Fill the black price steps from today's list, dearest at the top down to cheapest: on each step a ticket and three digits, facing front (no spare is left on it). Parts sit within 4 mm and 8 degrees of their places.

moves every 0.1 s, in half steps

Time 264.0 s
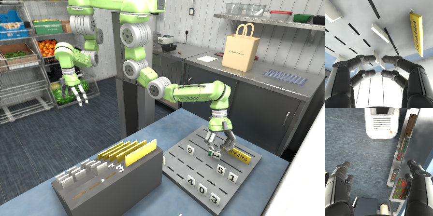C531 R389630478500600500583500445126t518426647i518574647m482574647r482426647e390596549 L570644401513591460596498528012t519514630i518486630m482486631r482514631e503605470

L461492492498434503500
L462494493499436502500
L465494493499438502500
L467494494499444502500
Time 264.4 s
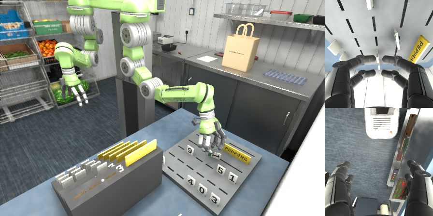C531 R389630478500600500583500445126t518426647i518574647m482574647r482426647e390596549 L562643399529591469573500568012t519514630i518486630m482486631r482514631e493607472

L471494495499450502500
L475494496500456500500
L477496497500462500500
L486496499500478500500
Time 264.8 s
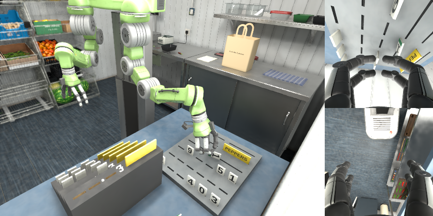C531 R389630478500600500583500445126t518426647i518574647m482574647r482426647e390596549 L558642398537590479550500587012t519514630i518486630m482486631r482514631e489606470

hold
hold
hold
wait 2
L500502503
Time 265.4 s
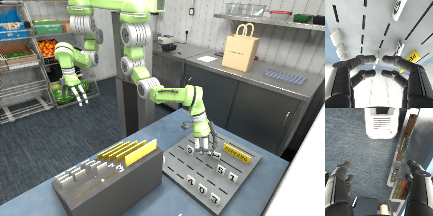C531 R389630478500600500583500445126t518426647i518574647m482574647r482426647e390596549 L558642398537591479549500587012t519514630i518486630m482486631r482514631e489606470

hold
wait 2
L499498502t500502503i500498503m500498502r500503502
Lt500514512i500485512m500486512r500515512
Lt500535518i500464518m500464518r500537518
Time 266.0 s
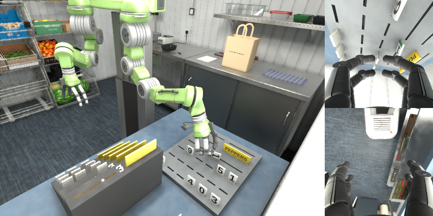C531 R389630478500600500583500445126t518426647i518574647m482574647r482426647e390596549 L558642398537591479549500587019t519518634i518483634m482483634r482517634e489606470

Lt500548514i500451514m500451514r500549514
Lt500541506i500455505m500455505r500545505
Lt500528498i500471498m500471498r500529498
hold
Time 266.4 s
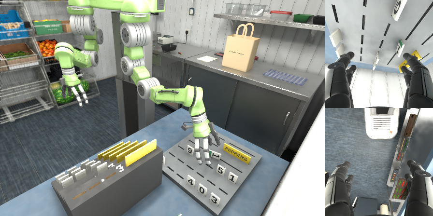C531 R389630478500600500583500445126t518426647i518574647m482574647r482426647e390596549 L558642398537591479549500587121t519568648i518431648m482431648r482570648e489606470

hold
hold
Lt500501500
L502500504500498503500t500491500i500505500m500504500r500496500
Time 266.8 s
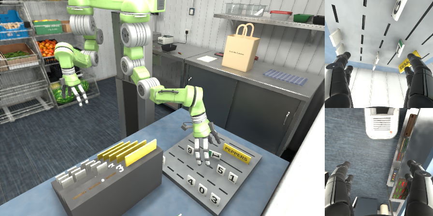C531 R389630478500600500583500445126t518426647i518574647m482574647r482426647e390596549 L558642398537591479549500587126t519574646i518426647m482426647r482574647e489606470

L511502506502498507500t500486500i500510500m500510500r500490500
L518506509505500509500t500488500i500512500m500512500r500488500
L521508512507500511500t500492500i500511500m500511500r500489500
L520506511507500511500t500494500i500511500m500511500r500489500
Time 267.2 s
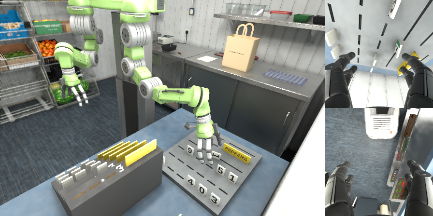C531 R389630478500600500583500445126t518426647i518574647m482574647r482426647e390596549 L561644400531593482549500587105t519560647i518439647m482439647r482562647e493604468

L517504511507500513500i500511500m500511500r500489500
L515504510509500515500t500496500i500511500m500511500r500489500
L515504510510498516500t500495500i500511500m500511500r500489500
L517504508509498517500t500493500i500511500m500511500r500489500
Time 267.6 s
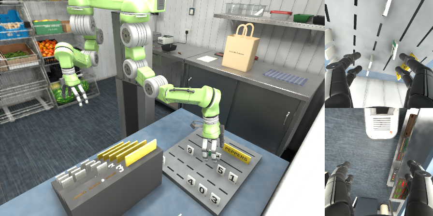C531 R389630478500600500583500445126t518426647i518574647m482574647r482426647e390596549 L564646401521597489548500588086t519554647i518451647m482451647r482549647e499600464

L517504508509500517500t500492500i500512500m500511500r500489500
L517504508509500517500t500492500i500512500m500512500r500489500
L515502510510498516500t500491500i500512500m500512500r500488500
L515502510510498516500t500491500i500512500m500512500r500488500
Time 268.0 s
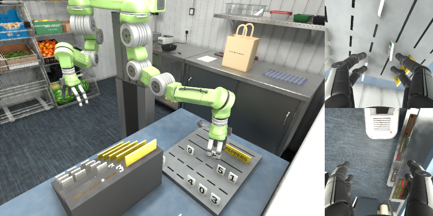C531 R389630478500600500583500445126t518426647i518574647m482574647r482426647e390596549 L568647403509600496548499588063t519544647i518465647m482465647r482536647e507594459

L515504507509500517500t500491500i500512500m500512500r500488500
L515504507509500517500t500488500i500513500m500513500r500487500
L515504510510500516500t500488500i500512500m500513500r500487500
L517504508510500516500t500488500i500506500m500506500r500494500
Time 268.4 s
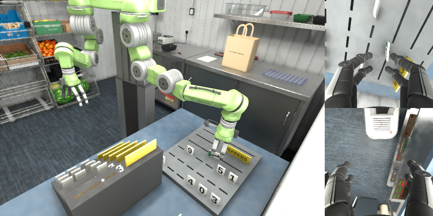C531 R389630478500600500583500445126t518426647i518574647m482574647r482426647e390596549 L571648405496600503547499588035t519531647i518479647m482479647r482522647e515588454

L518504509508498516500t500488500i500505500m500505500r500494500
L518504509508498516500t500496500i500503499m500503499r500497499
L518504509509500515500t500497498i500509497m500509497r500491497
L515502510507500513500t500497500i500501500m500501500r500499500e540476478
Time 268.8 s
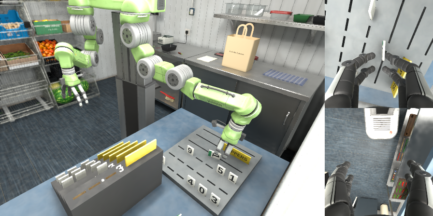C531 R389630478500600500583500445126t518426647i518574647m482574647r482426647e390596549 L574650406484598510547499588021t519522646i518485646m482485646r482515646e525580449

L513502510t500497500i500502500m500502500r500498500e527492488
L511502509500500503500t500495499i500504498m500505498r500495498e515500497
L508500509502500501500t500498500i500498500m500498500r500502500e512498497
L507498508t500499500i500500499m500500499r500499500
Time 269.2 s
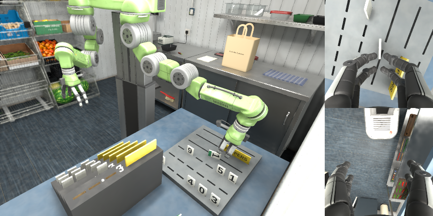C531 R389630478500600500583500445126t518426647i518574647m482574647r482426647e390596550 L577651408479597512547499588012t519517646i518489645m482489645r482511645e529579447

Lt500497499i500503499m500503499r500497499
Lt500501500i500497501m500497501r500502501
Lt500498499i500502500m500502500r500498499
Lt500500501i500495502m500495502r500505501
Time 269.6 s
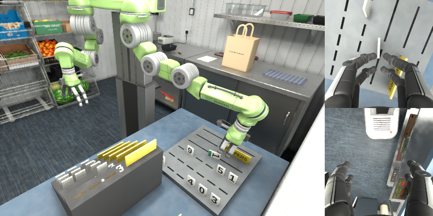C531 R389630478500600500583500445126t518426647i518574647m482574647r482426647e390596550 L577651408479597512547499588013t519516645i518487645m482488645r482512645e530579447

L499502502t500503501i500494501m500494501r500507501
L499506502
L499512502
L498520503
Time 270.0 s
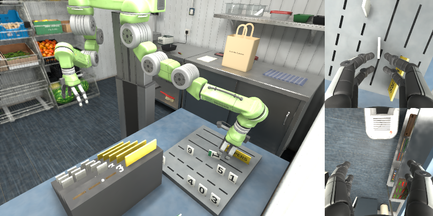C531 R389630478500600500583500445126t518426647i518574647m482574647r482426647e390596550 L578653408479597512547499588021t519519646i518482646m482482646r482519646e530579447

L498524503m500499500
L499522502500500500500
L499518502t500499500i500501500m500502500r500498500
L498516503t500495499i500507498m500507498r500493498
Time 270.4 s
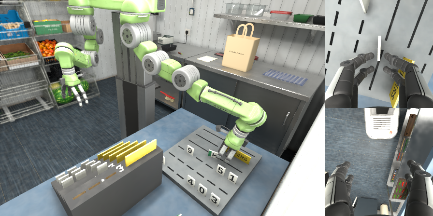C531 R389630478500600500583500445126t518426647i518574647m482574647r482426647e390596550 L577658408479597513547499588021t519519646i518482646m482482646r482518646e531580447

L498512503t500499500i500501500m500502500r500499500
L499506502m500499500
Li500497501
hold
Lt500496500i500504500m500504500r500496500
